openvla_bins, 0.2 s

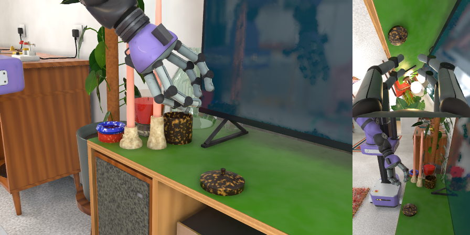R 35 -40 569, 67 71 22, 54 -66 52, 29, tips 18 -23 147, 18 22 147, -18 22 147, -18 -22 147. Camera 290, 3 -96 -26

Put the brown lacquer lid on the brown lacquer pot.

135 134 127 168 150 140 59 128 128 128 128 128 128 128 128 128 128 128 128
